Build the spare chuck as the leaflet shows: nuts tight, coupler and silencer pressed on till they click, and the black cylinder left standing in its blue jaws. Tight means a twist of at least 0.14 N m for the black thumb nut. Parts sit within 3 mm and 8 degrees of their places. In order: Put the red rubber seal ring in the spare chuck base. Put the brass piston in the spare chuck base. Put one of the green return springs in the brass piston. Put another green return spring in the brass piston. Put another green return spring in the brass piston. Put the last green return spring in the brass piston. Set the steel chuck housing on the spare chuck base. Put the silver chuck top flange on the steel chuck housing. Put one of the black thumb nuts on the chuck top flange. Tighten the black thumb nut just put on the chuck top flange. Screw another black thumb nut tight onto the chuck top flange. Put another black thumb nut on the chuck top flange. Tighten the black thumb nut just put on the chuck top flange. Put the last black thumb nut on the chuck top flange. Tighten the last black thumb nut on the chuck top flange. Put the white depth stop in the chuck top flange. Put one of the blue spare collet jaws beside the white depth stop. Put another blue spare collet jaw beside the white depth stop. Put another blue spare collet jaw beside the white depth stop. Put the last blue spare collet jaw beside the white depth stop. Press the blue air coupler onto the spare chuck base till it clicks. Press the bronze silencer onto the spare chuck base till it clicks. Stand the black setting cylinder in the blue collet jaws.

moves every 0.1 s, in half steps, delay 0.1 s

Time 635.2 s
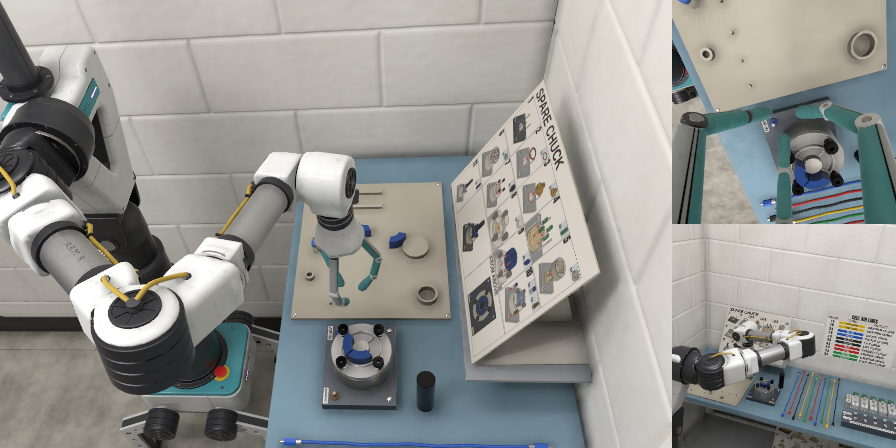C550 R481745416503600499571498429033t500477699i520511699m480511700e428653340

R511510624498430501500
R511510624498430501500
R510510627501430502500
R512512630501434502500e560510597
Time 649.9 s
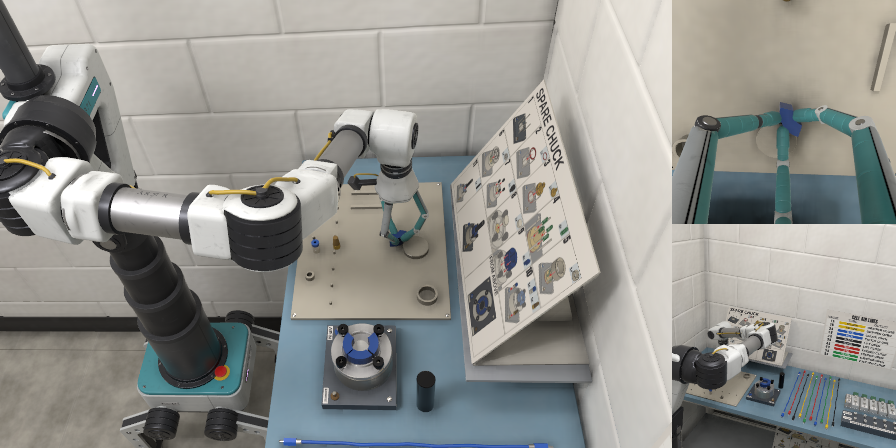C550 R506764458500600499552501586012t500490699i514510700m490505698e456663386

R478448443500452500500
R476458435500440500500
R476470435498432501500i489490495m507501498
R478476439498428501500
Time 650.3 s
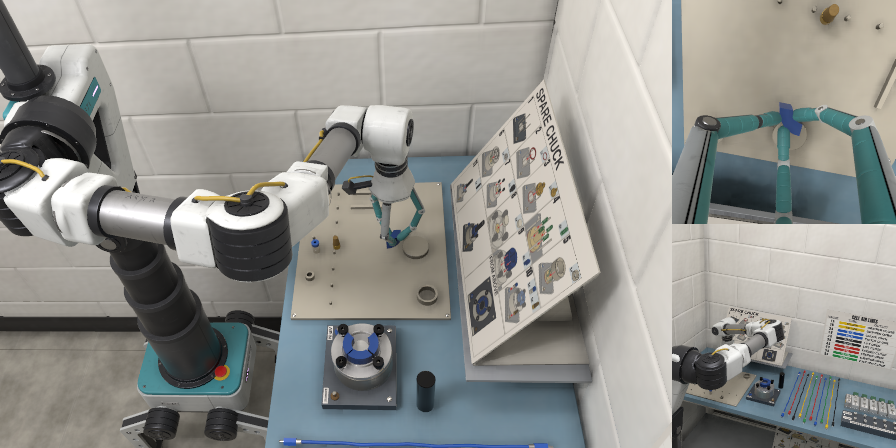C550 R503755450501600499531500595012t500490699i514509700m490505698e453658376

R478478443498428501500
R480480447499428503500
R481480449499428503500
R482482451499428503500e474484457
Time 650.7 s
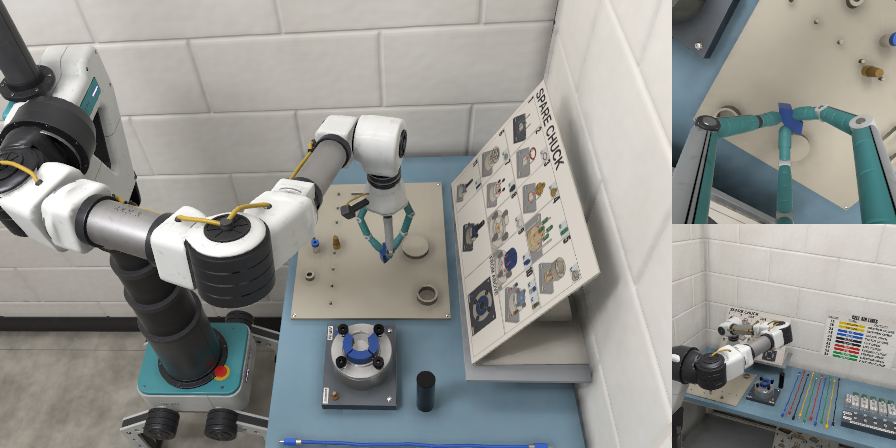C550 R500752439501600499489501599013t500491699i516509700m491506698e449656366

R483482452498428501500e472480456
R481482453498428501500e473486458
R482482455498428501500t501505499i487492495m505500499e473494458
R483482452500428500500e469494455
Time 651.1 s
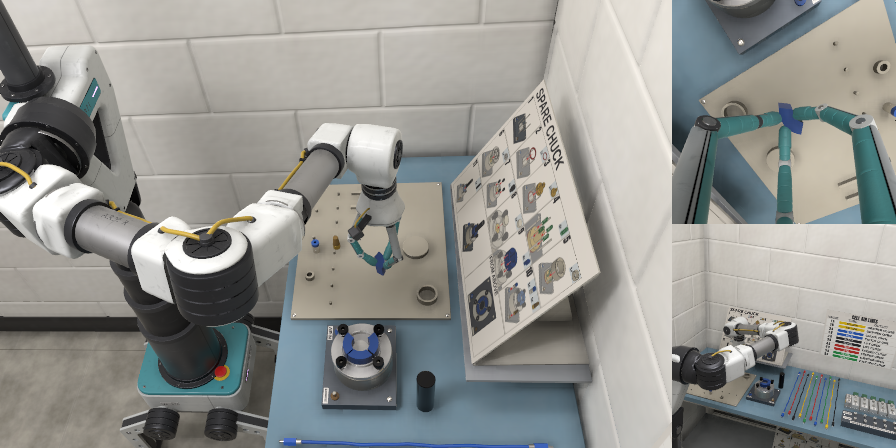C550 R497749431500600499449501586013t500491699i516509700m491506698e444654359

R481484453501428502500
R481484453501428502500
R483480452498428501500
R483480452498428501500
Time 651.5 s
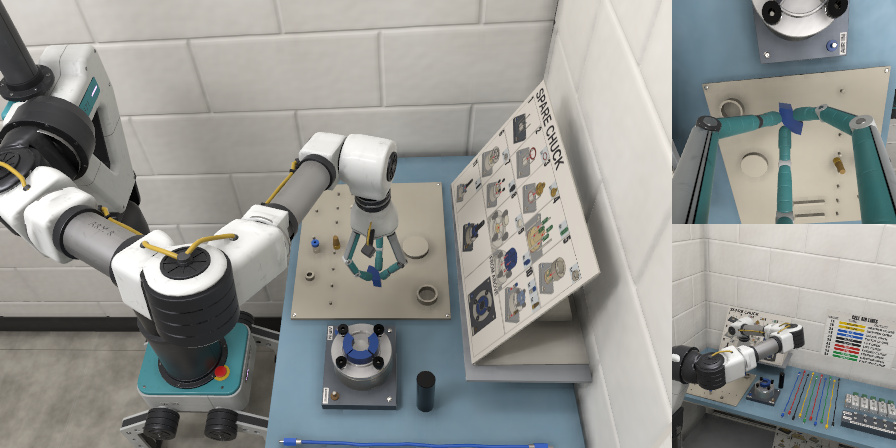C550 R494747423500600500419500558013t500491699i515509700m491506698e439653352

R482480451498428501500e465494460
R480482451500428500500e462492459
R480480447500428500500
R479478445500428500500
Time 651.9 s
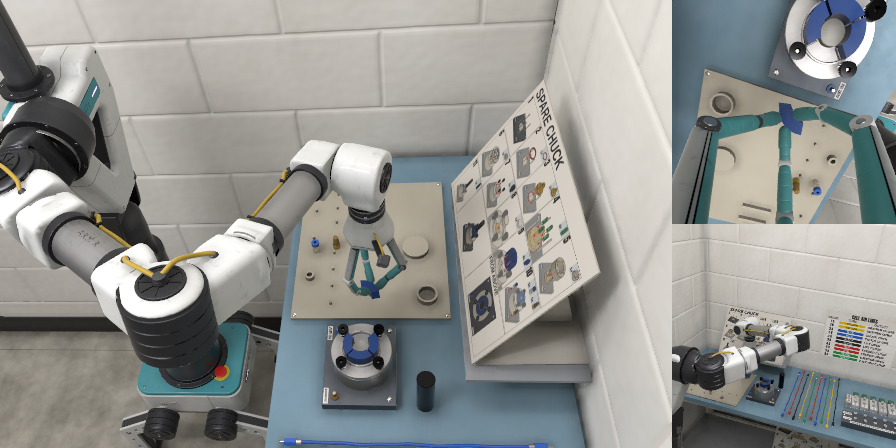C550 R491744414500600500402500520013t500491699i515509700m491506698e433652346

R476478440498428501500
R477478437498430501500
R477484437500438500500
R479492441500448500500
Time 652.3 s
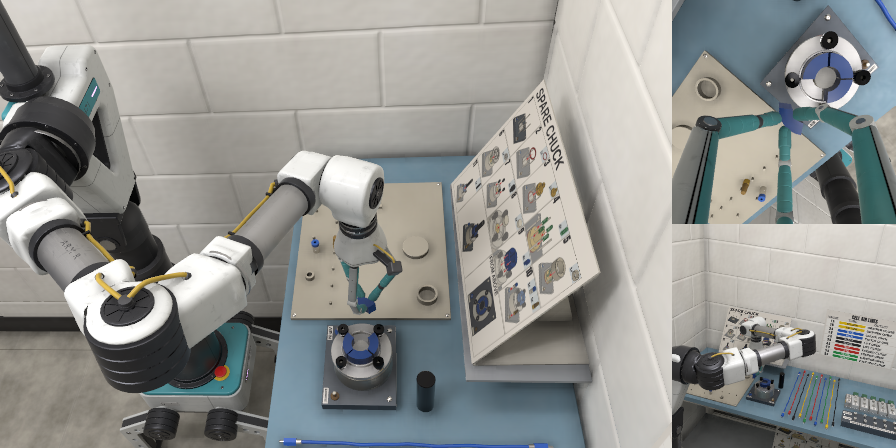C550 R488741404500600499402500478013t500491699i515509700m491506698e426652338

R482506455500466500500
R488516470
R493516488498494501500
hold
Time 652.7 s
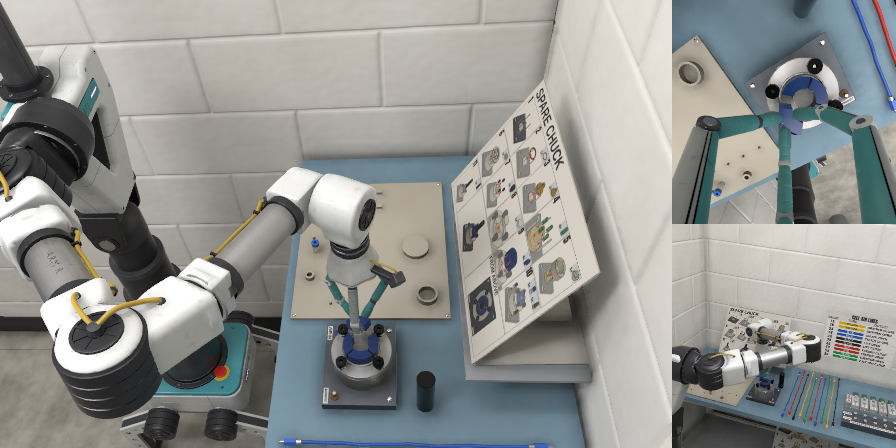C550 R485741395501600500410501455013t500491699i515509700m491506698e419653333

hold
R497498504500500500500
hold
Rt501505498i486492494
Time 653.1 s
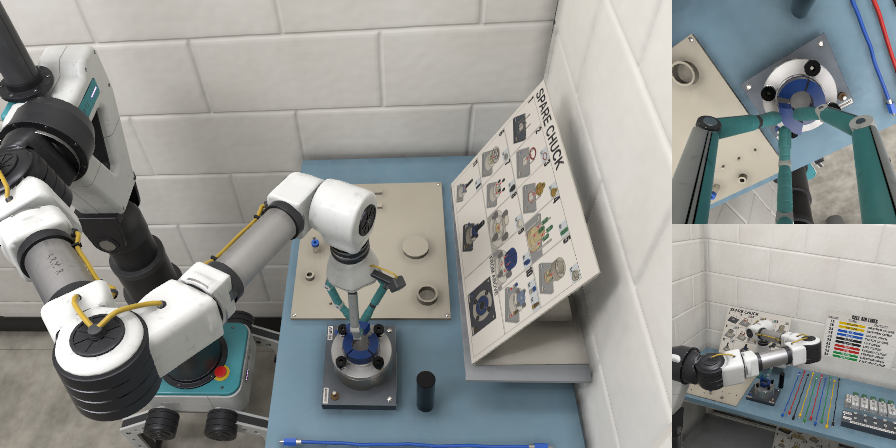C550 R485742394500600500411500455013t500491699i515509700m491506698e419654333

R499498503500504500500e501496502
R502500504496510500500e504496503
R504500507493516499500
R505500509492520498500
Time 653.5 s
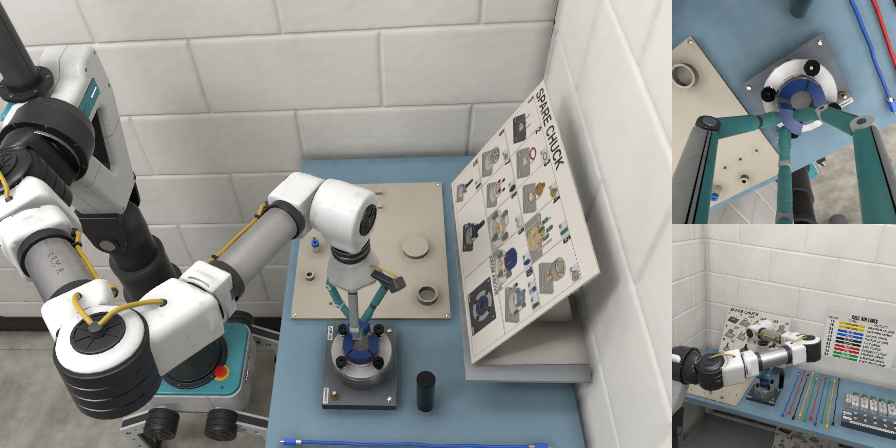C550 R485743394500600499409499458013t500491699i515510699m491506699e420653333

R504502507492516498500
R503506505495510498500
R500508504
R499510503
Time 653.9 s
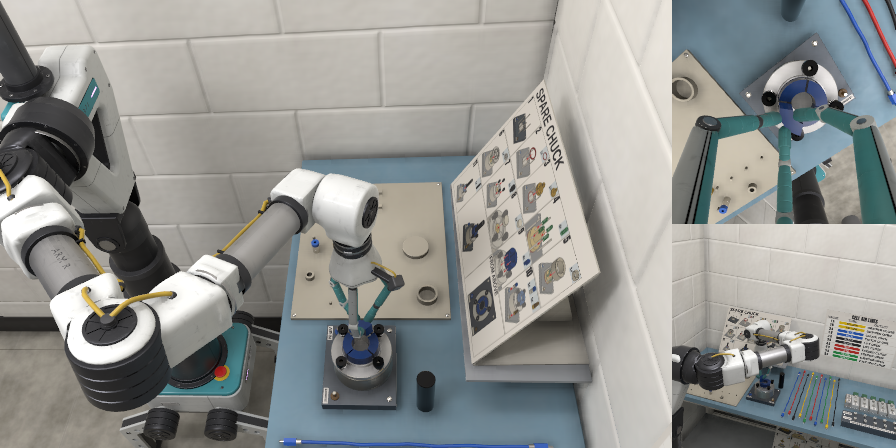C550 R486744395501600495406499465013t500491699i515510699m491506699e422653335

R496510502
R496512502
R496512502
R499512503
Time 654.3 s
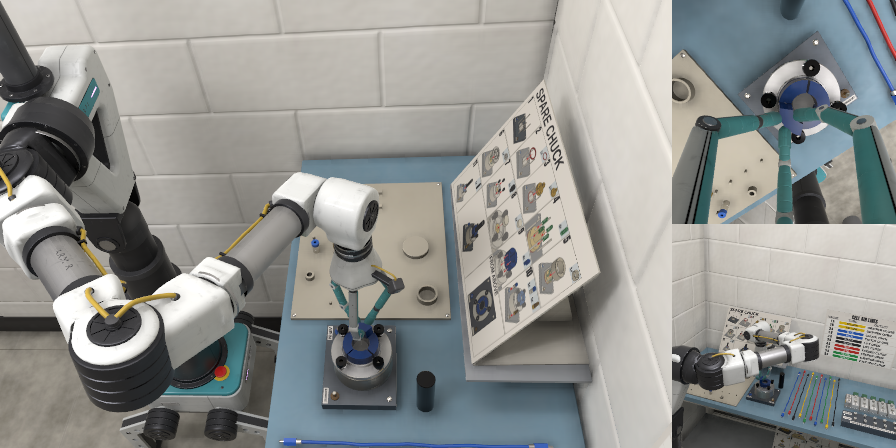C550 R486746395500600495406499466013t500491699i515510699m491506699e423654335

R499510503
R499510503
R498510501
R498512501i487490495m506501498
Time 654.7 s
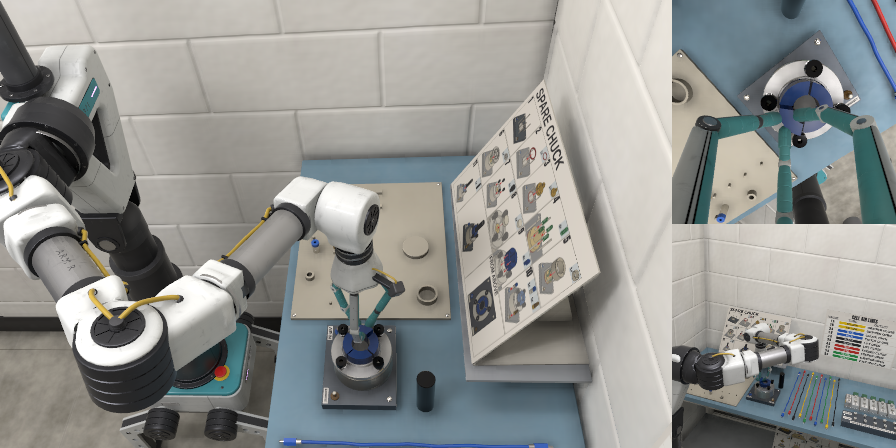C550 R486748395500600495406499466013t500491699i515510699m491506699e423655335

R496510502
hold
hold
hold
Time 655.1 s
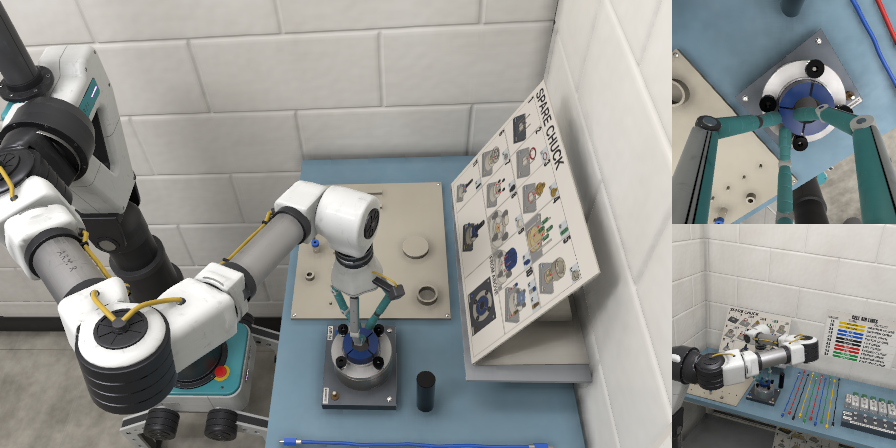C550 R486750395500600495406499466013t500491699i515509699m491507698e423656335

R499498503t500502500i493496498m503500500
Rt500501500i499500500m500500501e497492499
Rt500499500i501500500m499501500
Rt500498500i501500500m499501500
R498496501t500497500i501500500m498501500
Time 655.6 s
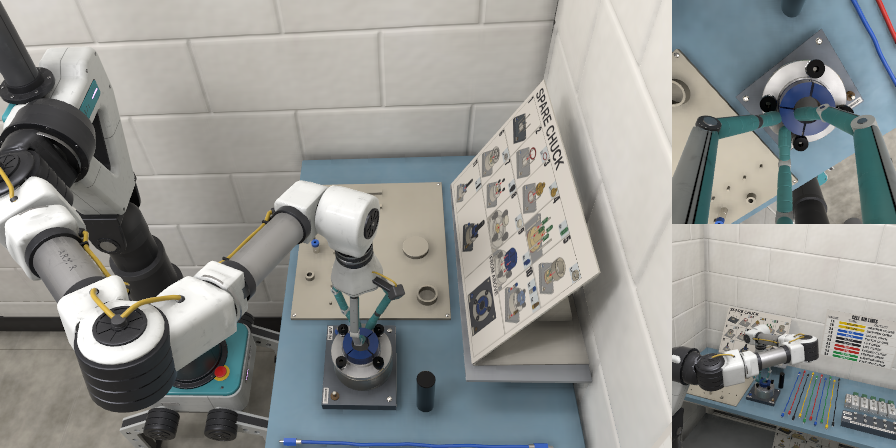C550 R486750395501600495406499466015t500490699i517510700m490507699e423655336

Rt500496500i502501500m497502500
Rt500488500i506503499m493504500
Rt500486501i505503500
Rt500485502i502501500m495502501
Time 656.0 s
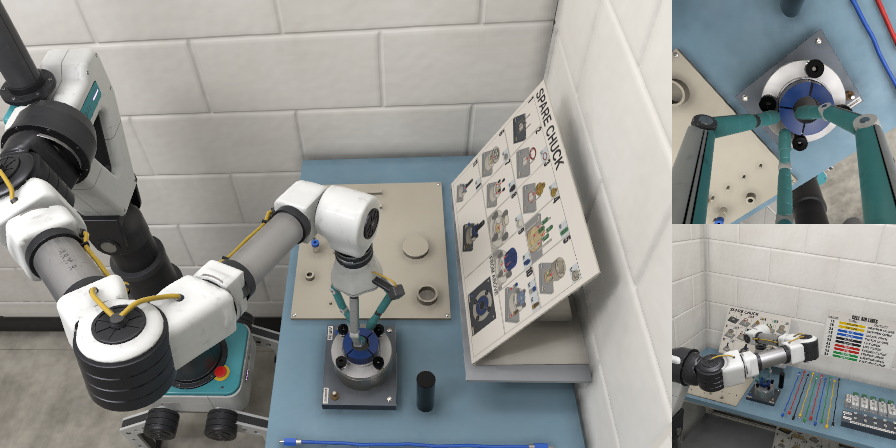C550 R486750395500600495406499466022t500487698i520512700m486509699e423655336

Rt500485503i498499500
Rt500485503i497498500
Rt500484503m499500500
R505490504t500483503
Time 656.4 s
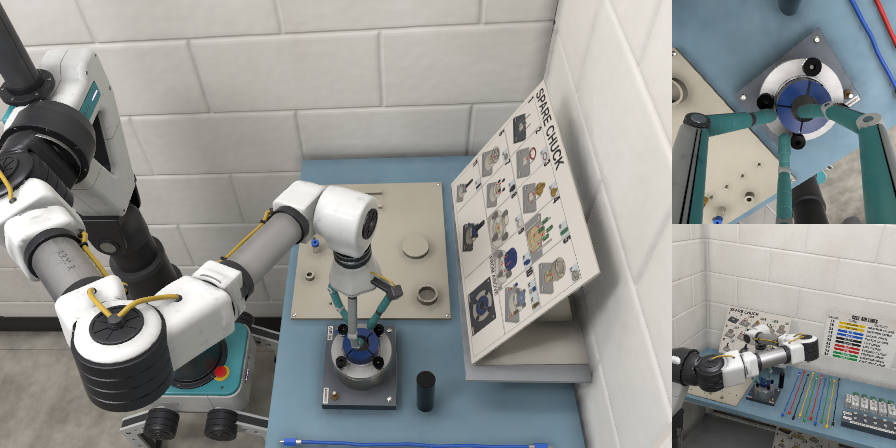C550 R485750395500600495406498466029t500483697i520512700m481511700e423655335

R504476507t500482504
R501466518502502499500t500482504
R491460534502506499500t500484503
R475470559502514499500t500506499
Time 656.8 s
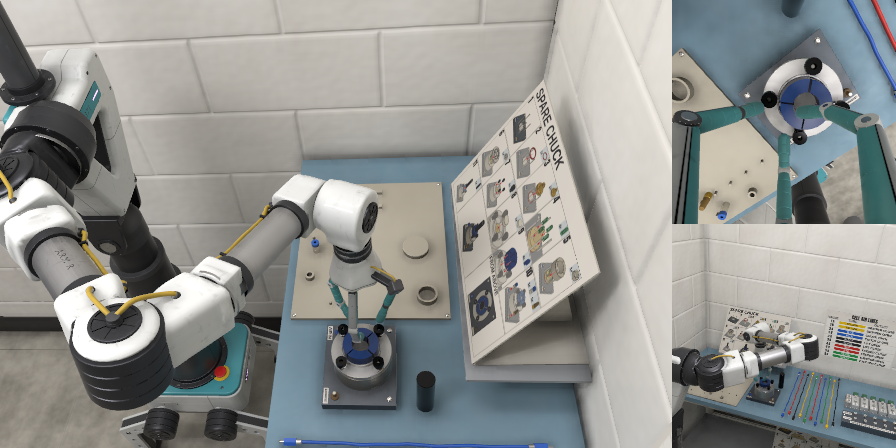C550 R486746396500600495406499466040t500465701i520511700m481511699e423654336

R464482584502524499500t500512498
R458498603502536499500t500511499
R453508614502546499500
R451512620504554498500t500502500e551500547
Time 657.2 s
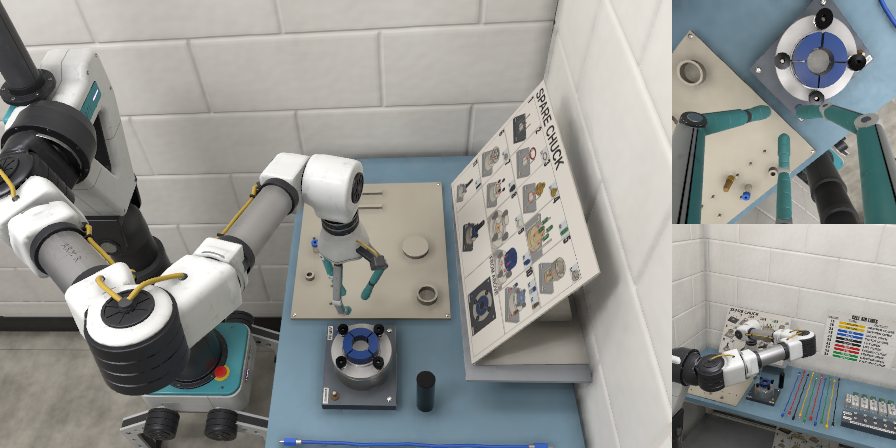C550 R481744410500600496402500481033t500477700i520511700m481511699e427652339

R448512622504560498500e551500552
R448512622505562497500e551504556
R448516622504564500500e553508564
R450512621504560500500
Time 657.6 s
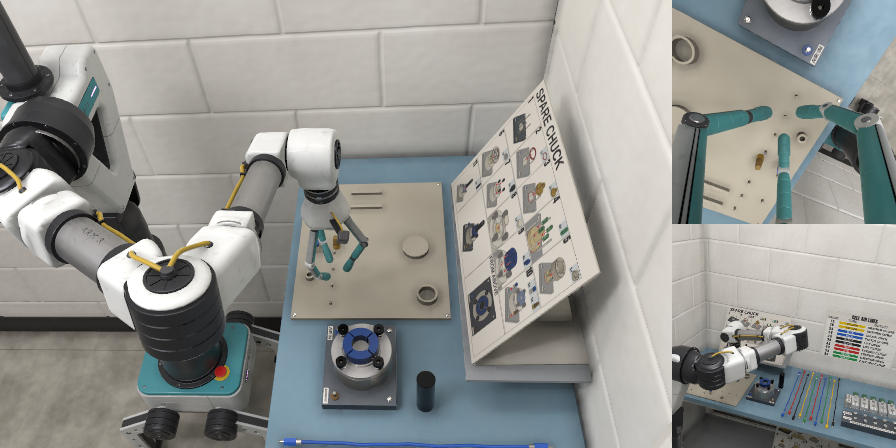C550 R472746430501600497401501515032t500478700i520511700m481511699e436652349

R450512621504556500500
R452514613504548500500
R459522600504538500500
R468530575503526501500
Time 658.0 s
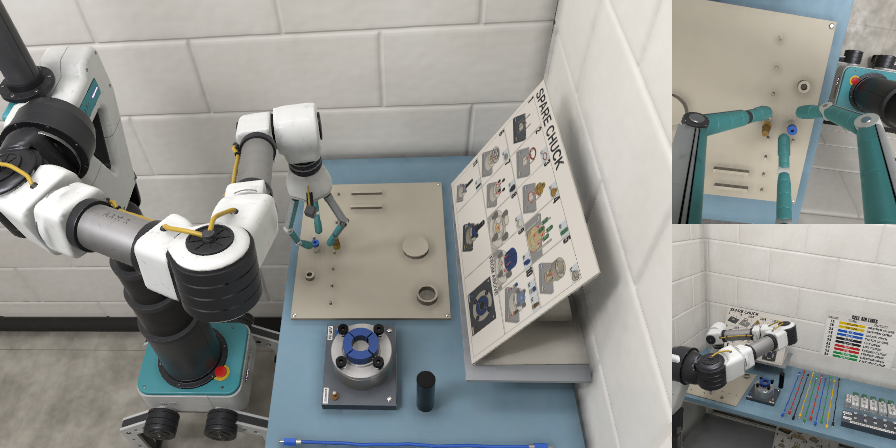C550 R464749450500600499411500545032t500478700i520511700m481511699e446654362

R480532547
R488526525
R494516510502502499500
hold
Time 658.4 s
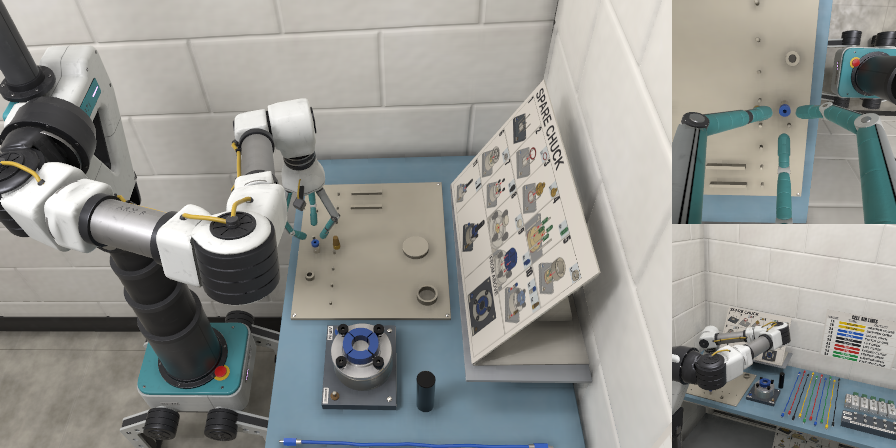C550 R461754458500600500415500552032t500478700i520511700m481511699e450658370

hold
hold
R498508501
R498520501
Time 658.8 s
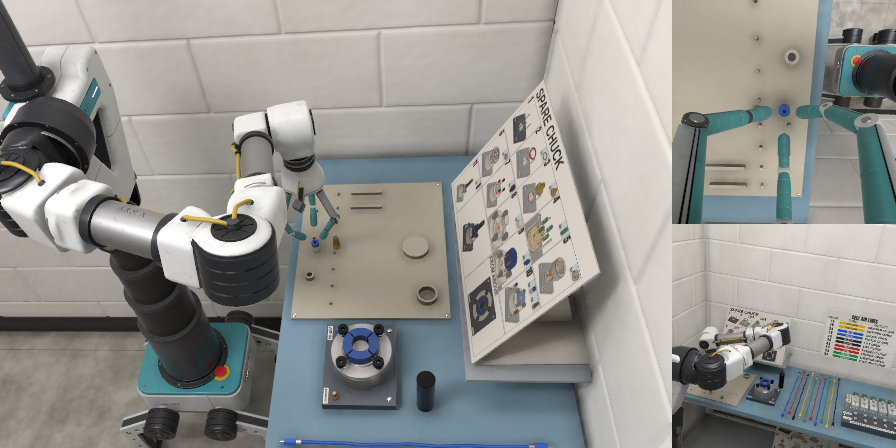C550 R461755458500600501415500553032t500478700i520511700m481511699e450659370

R498536501
R498546501498500501500
R498544501e503522505
R498536501
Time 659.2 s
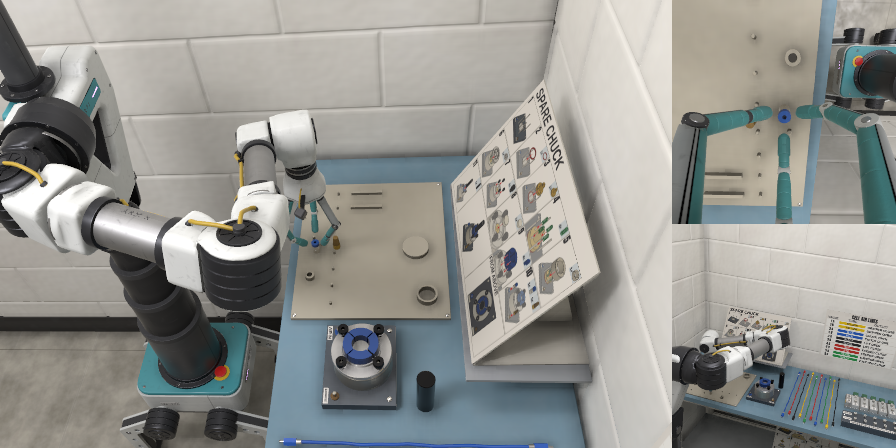C550 R461761458500600500415500553032t500478700i520511700m481511699e451662370

hold
hold
hold
hold
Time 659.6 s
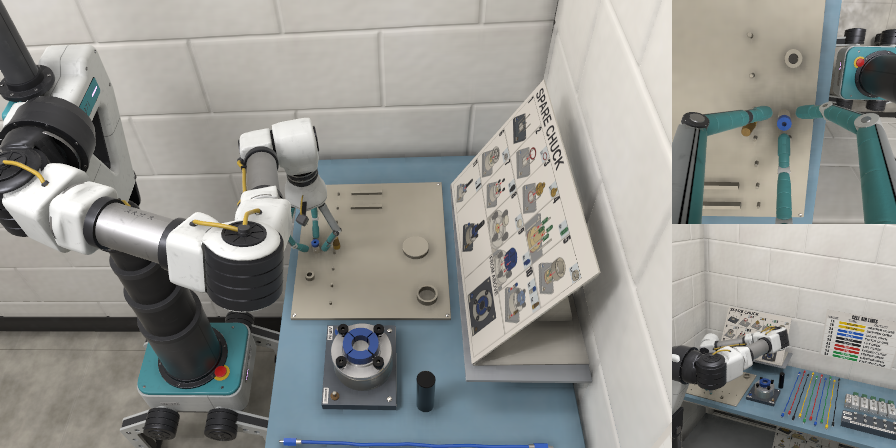C550 R461765458500600500415500553032t500478700i520511700m481511699e451664371

Rt500506500i495497500m504498500
hold
Rt500506500i495497500m504498500
Rt500506500i495497500m504497500
Rt500506500i495497500m504497500
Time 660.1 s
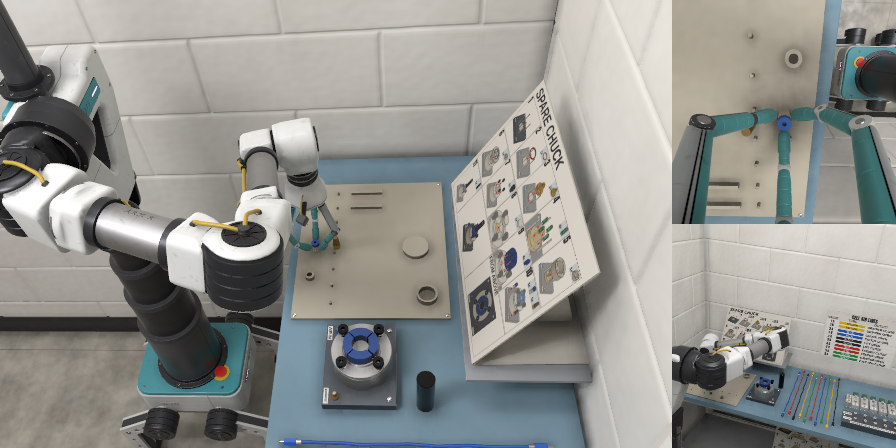C550 R461764458500600500415500553020t500485700i514508700m485509699e451664371

Rt500506500i495497500m504498500
Rt500502499i498499499m502499499
Rt500509496i489494495m511494496
Rt500516493i480488490m520488491
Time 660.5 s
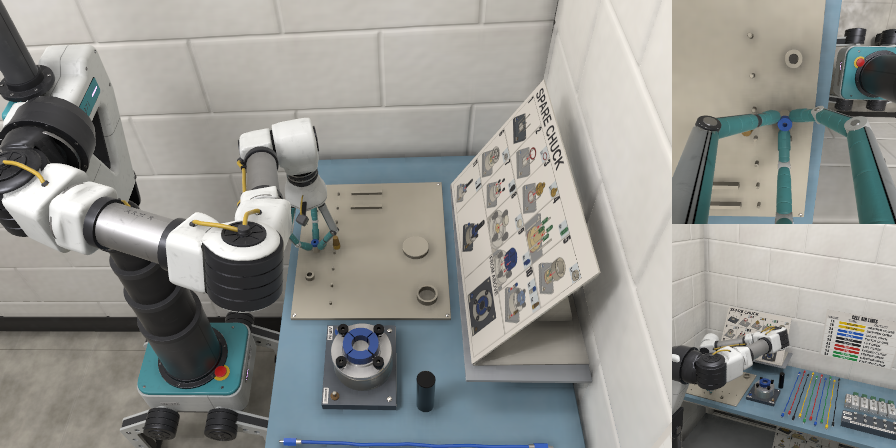C550 R461764458500600500415500553014t500488700i512507700m487508700e451664371

Rt500519492i475486488m525485488
R498492501i477487489
R498478501
R500460496t500516494
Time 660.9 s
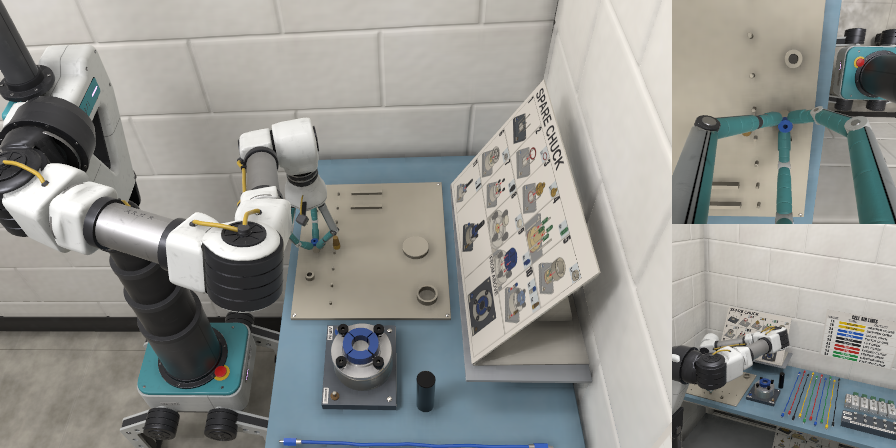C550 R461764457500600500415500553011t500491698i510506699m487508699e451664371

R502440487499496498500
R504436470500492500500
R510444451500488500500
R515462428500482500500
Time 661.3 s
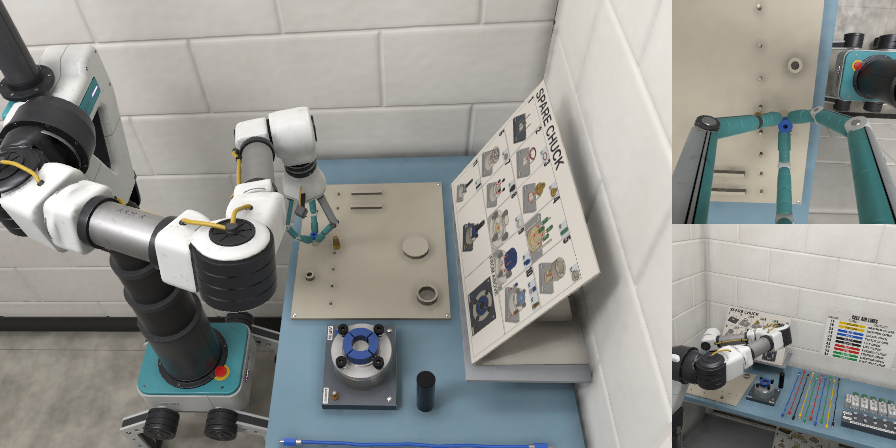C550 R462755454500600500414500550011t500491698i510506699m487508699e450659368

R522476406498474501500i477488490
R525486391498466501500e439486408
R528492380498462501500e430490406
R529494377500460500500e426490410
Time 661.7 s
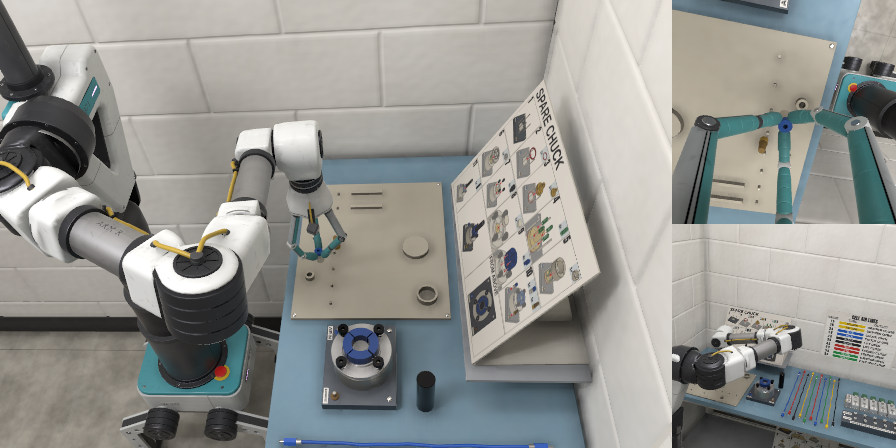C550 R466751438500600500407500536011t500491698i510506699m487508699e442656355

R529498377500462500500
R527498383497464499500i476489490
R525500391497470499500
R521502409497476499500
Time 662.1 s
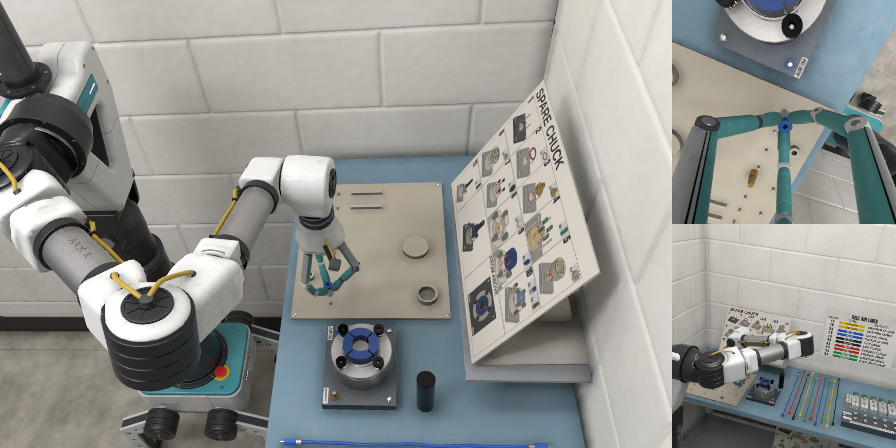C550 R471751417500600500401500515011t500491698i509507699m487507699e430655341

R515508431500484500500
R509516454500490500500
R504524475i479487490m527488487
R501524490497498499500
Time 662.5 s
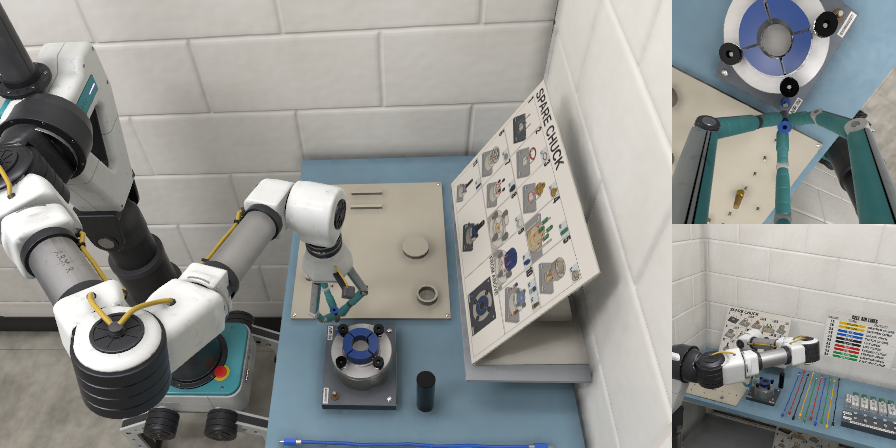C550 R474753405500600500400500506011t500491698i508507699m486506699e422656334

hold
hold
hold
hold
R498500501502496499500
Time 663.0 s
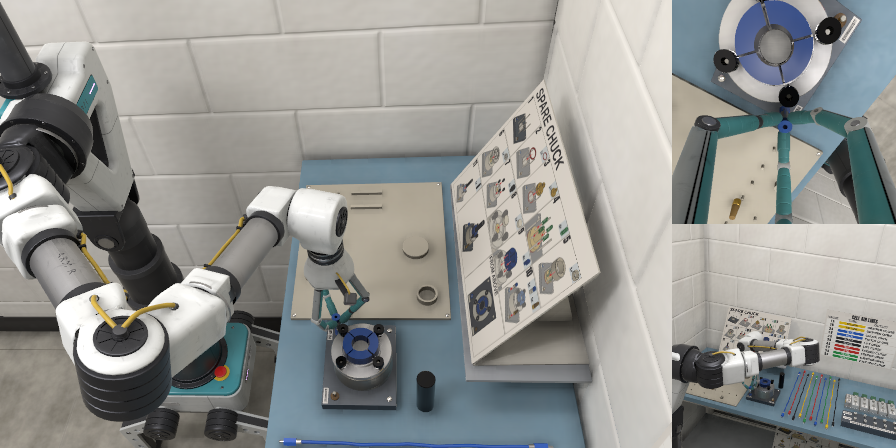C550 R474756404500600499400500505011t500491698i509506699m487507699e422658334

R502502499504490500500
R501504497505490502500t499515495i478488490m527487488
R501506497504492503500
R498510501
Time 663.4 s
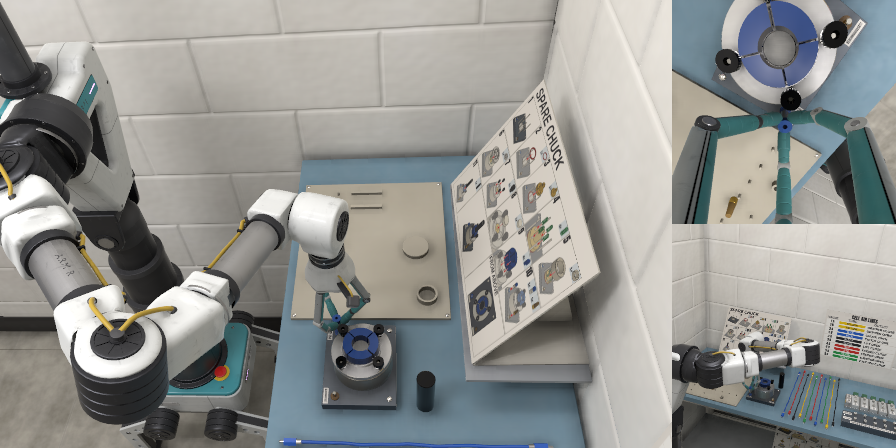C550 R474757404499600501400499501011t500491698i509506699m487507699e421658333

R499510503
R499512503
R498510501
R498512501
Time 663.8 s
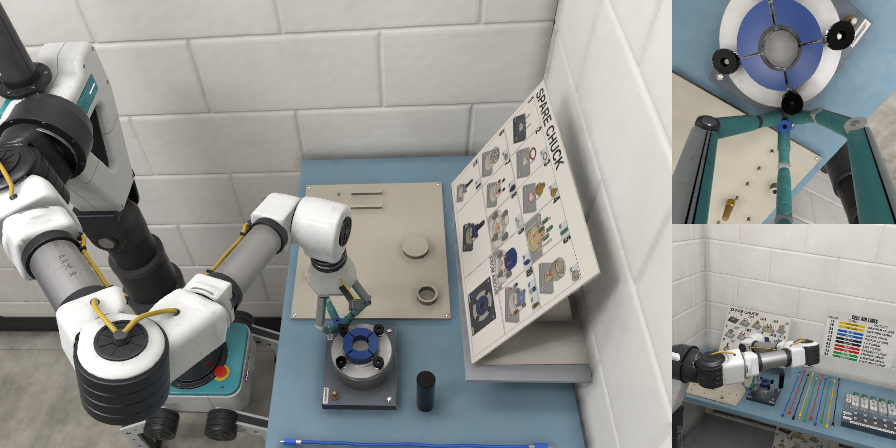C550 R474759404499600502400499500011t500491699i509506699m487507699e421659334

R498510501
R499508503t499516494i477490490m527487488
R499504503
hold
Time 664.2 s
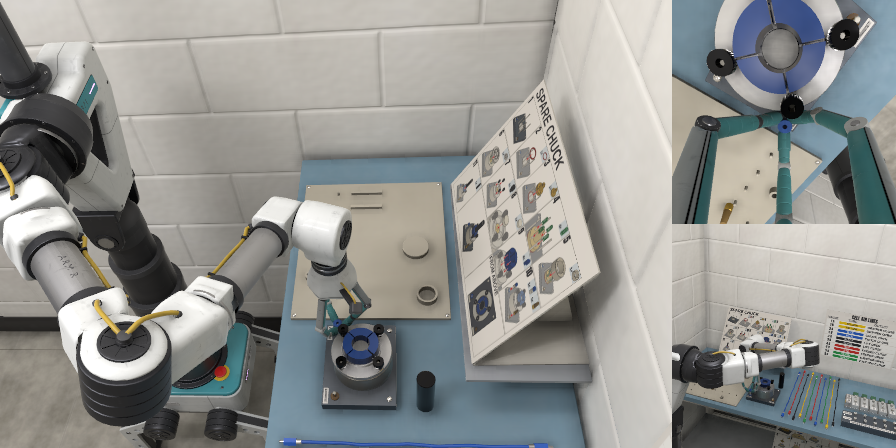C550 R474761404499600502400499500011t500491698i509506699m487508699e421660334

Rt499515494i477489490
Rt499515495
hold
Rt499516494i476488489m530485486e495512496
R498506501t499517493i474487488m531484485
R498510501t499517493m531485485
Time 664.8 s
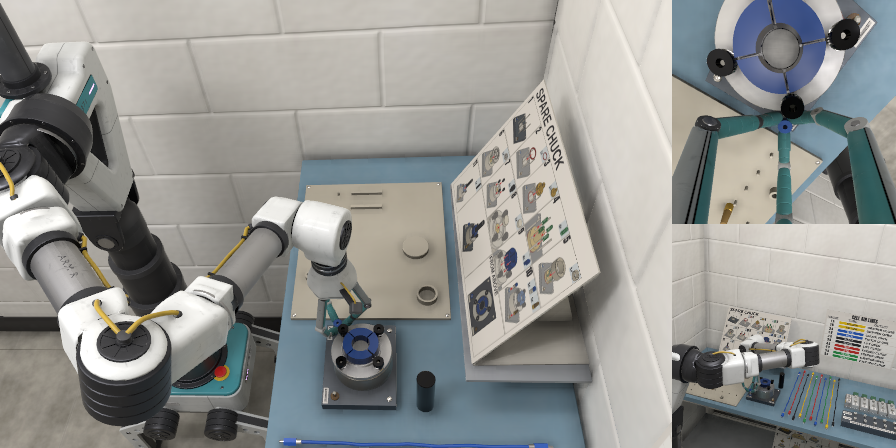C550 R474761404499600502400499500011t500491699i509506699m487508699e421661334

R496514502t499517493
R496516502t499517494
R496520502t499516494
R496520502t499516494
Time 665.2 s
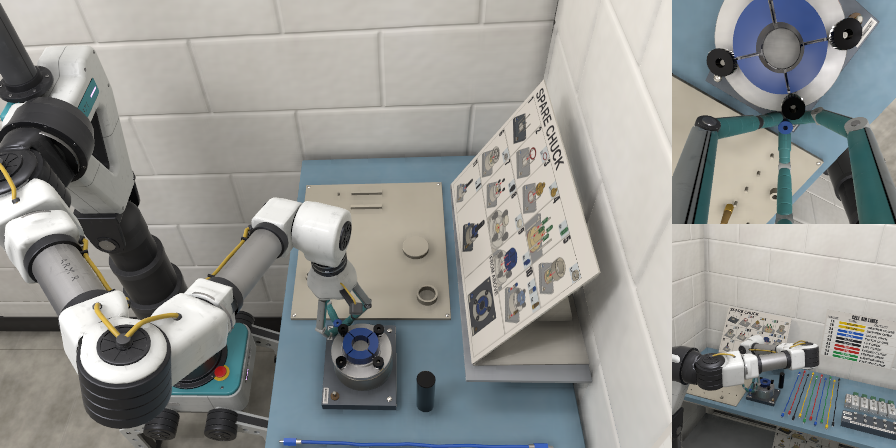C550 R475761404499600502400499500010t500492698i509507698m487508699e421662334

R496516502t499515495i474490489m529483486
Rt499515495
R496516502t499515495i473491489
R496514502t499515495
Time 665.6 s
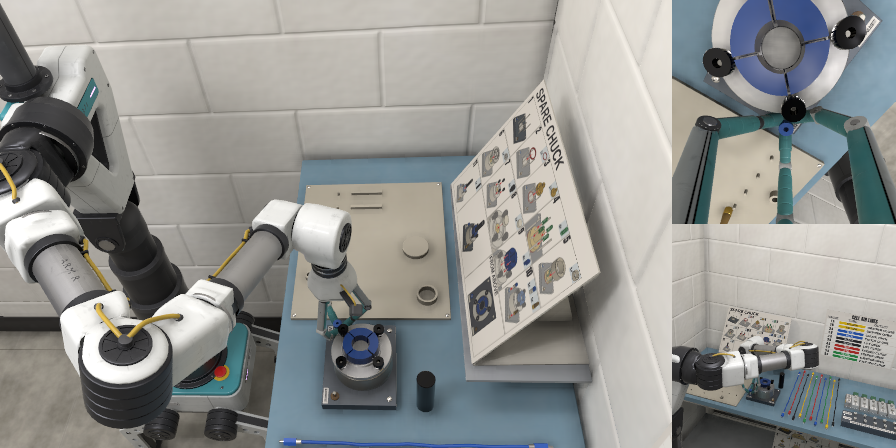C550 R475763404499600502400499500009t500493698i509505698m489509698e422663334

R496508502t500518493i474486488m526483489
R496502502
R496496502
R496492502
R496490502
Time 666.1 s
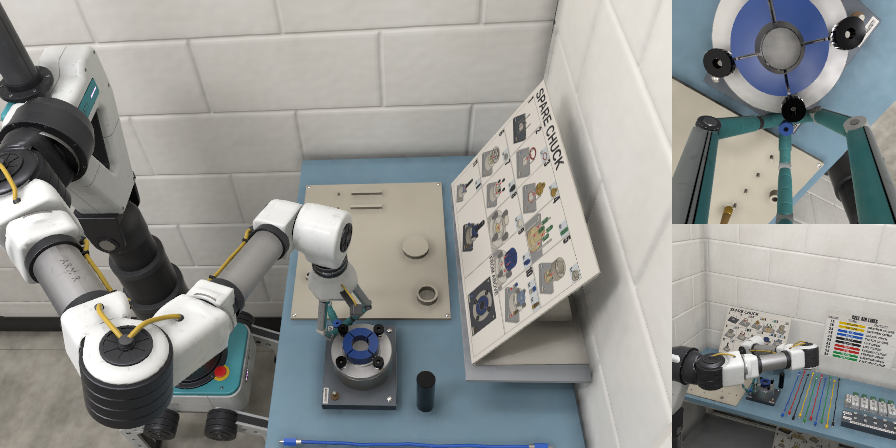C550 R475762404499600502400499500009t500493698i509504698m488508699e422663334

R496490502t500515494i478489491m523485490
R496490502t500518493i476488489m526484488
Rt500519492i475487488m528483487
hold
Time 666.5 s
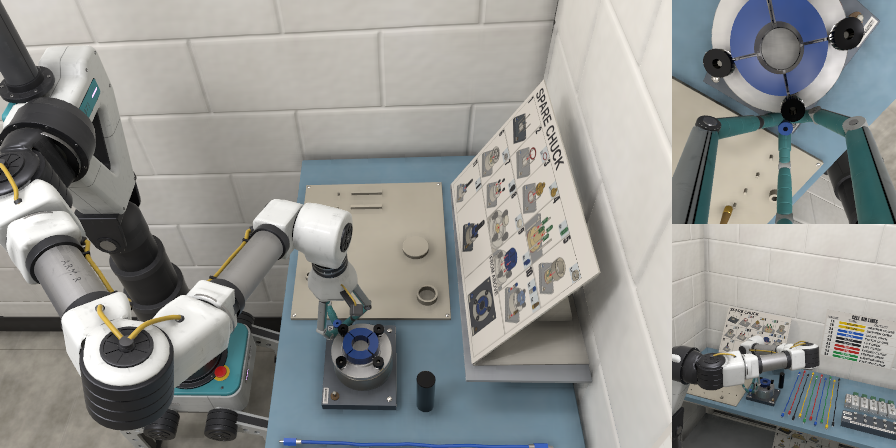C550 R474762404499600502400499500009t500492698i509504699m488508699e421662333

hold
R496496502
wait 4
Ri474489488
hold
hold
Rt500513495i482492492m520488492
R496492502t500504499i495497498m506496498
R496490502t500499500i501500500m499500500
Rt500499500i501501500m499501500
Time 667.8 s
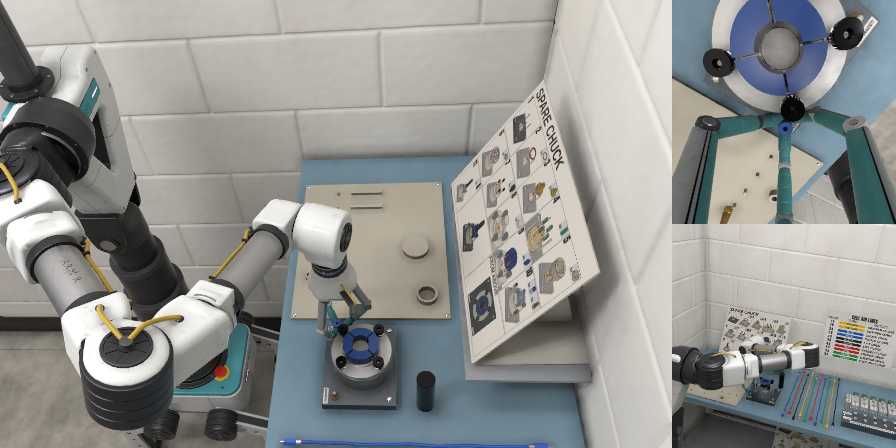C550 R474762404499600502400499500009t500492698i509504699m488508699e421662333

R499492503t500499499i501501499m499501499
Rt500499499i501501499m499501499
Rt500493500i506504500m495503500
Rt500491501i506504501
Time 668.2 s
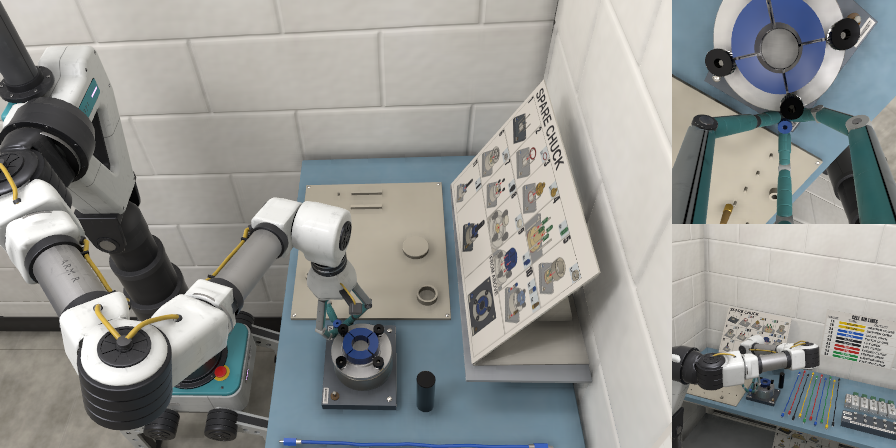C550 R474761404499600502400499500016t500489698i512505698m485510699e421662333

Ri504504501m497501501
Rt500497501m500499501
Ri501501500m501498500
hold
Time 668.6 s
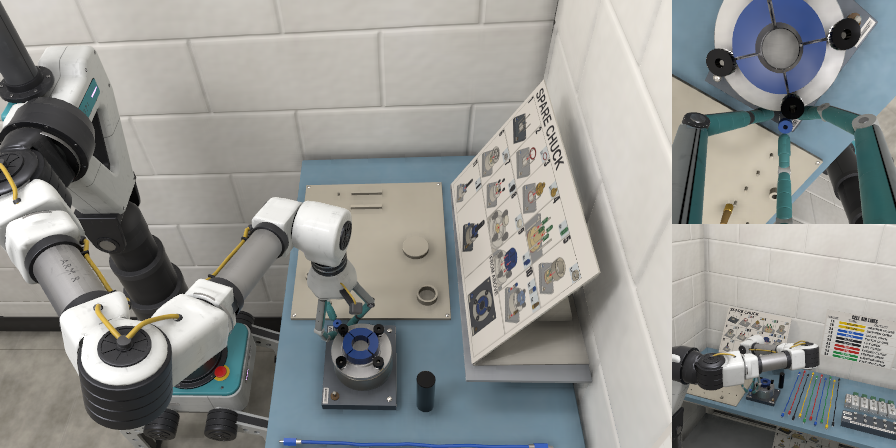C550 R474761404499600502400499500029t500479699i517510699m481511700e421662333

R496494502
R497480504
R497466506
R498452517500506500500
R497448531500512500500
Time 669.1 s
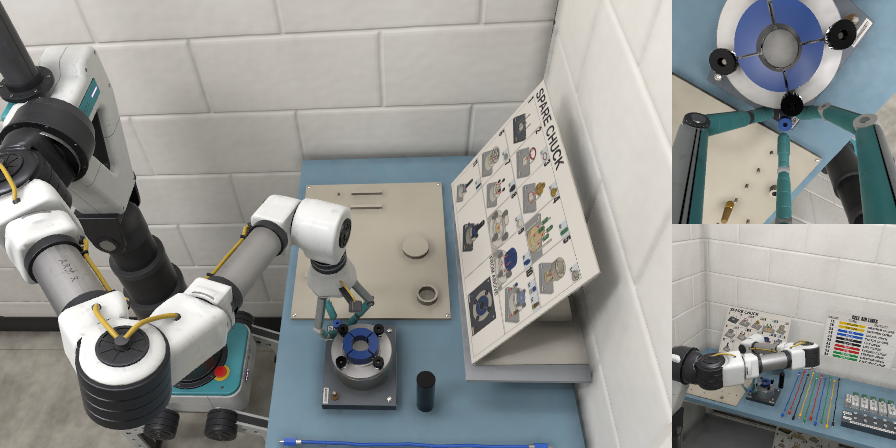C550 R474760404499600502400499500029t500479699i518510699m481510700e421661333

R497456557498522501500
R495472578498532501500
R494484601497546499500e560492552
R492492616497558499500e568494563
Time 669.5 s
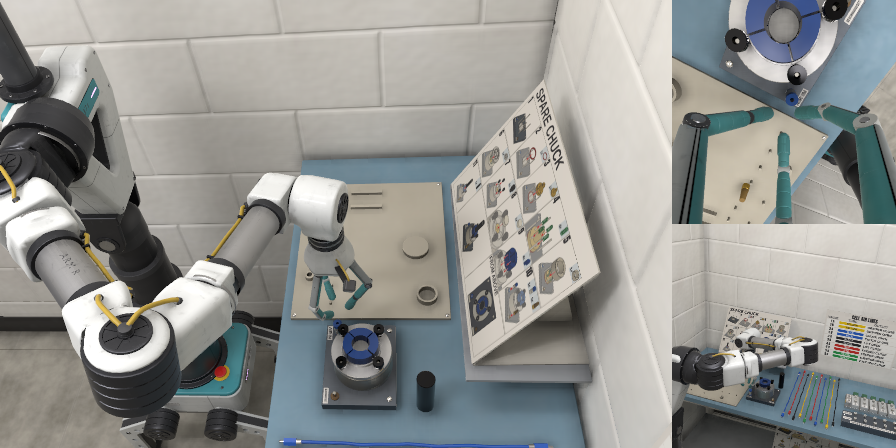C550 R474752412499600502401499510029t500479699i518510699m481510700e425658337

R493494620499566498500e570494574
R493496620500570500500e568498575
R493498620500572500500e565500581
R492498618500570500500
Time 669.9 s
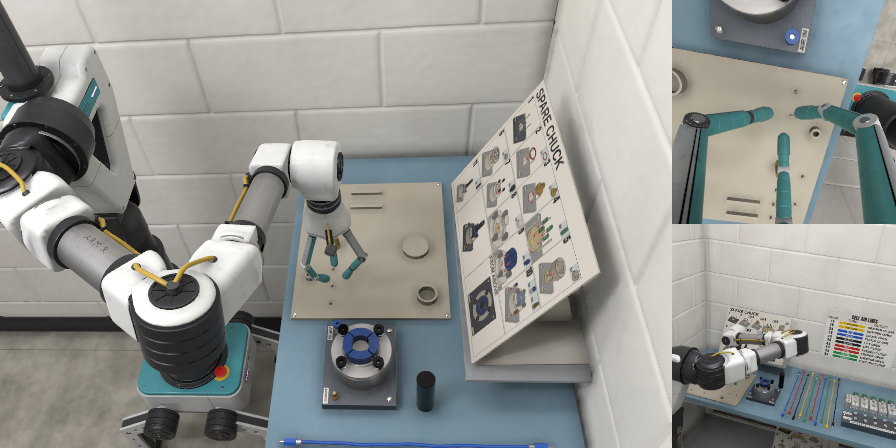C550 R473751431500600501411500545029t500479699i518510699m481510700e437657349

R492498618500564500500
R491498609500554500500
R493504592502542499500
R494512569501530497500
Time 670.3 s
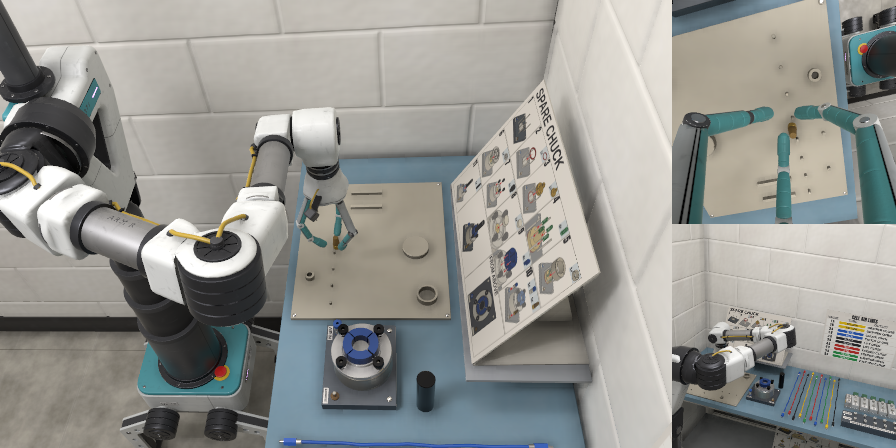C550 R472751450500600500434500575029t500479699i518510699m481510700e448658364

R496524543
R496528523500508500500
R498522508
hold
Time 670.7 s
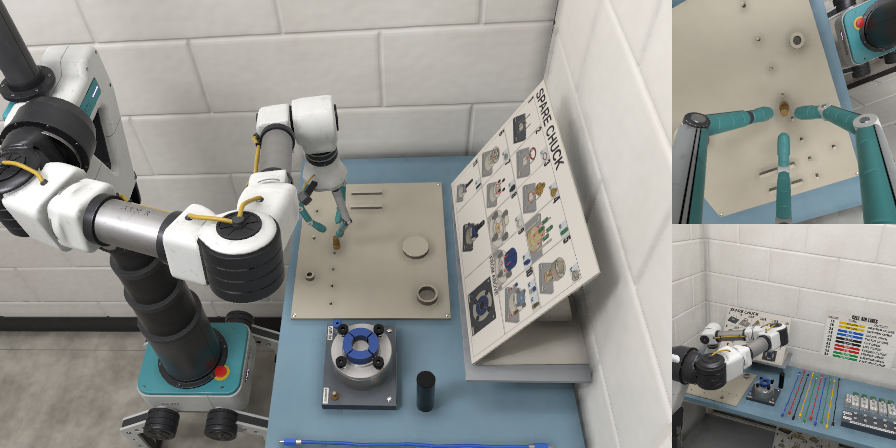C550 R472754459500600500444500583029t500479699i518510699m481510700e452661372

hold
hold
hold
hold
R499508503
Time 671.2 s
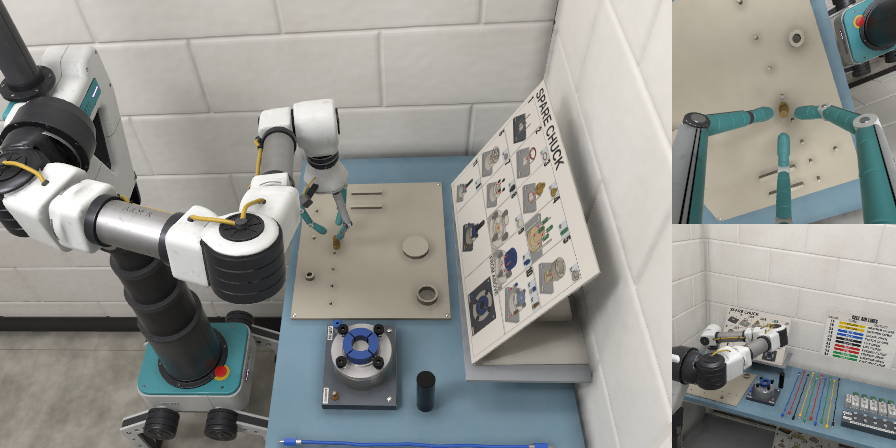C550 R472756459500600500445500583029t500479699i518510699m481510700e452662372

R499520503
R499538503
R499546503e501522502
R499544503
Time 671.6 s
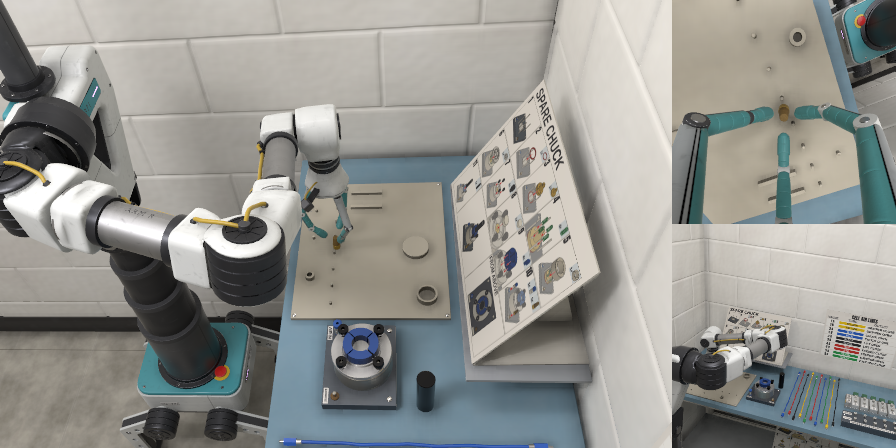C550 R472760459500600500444500583029t500479699i518510699m481510700e452664373

R499534503
R499520503499498498500
hold
hold
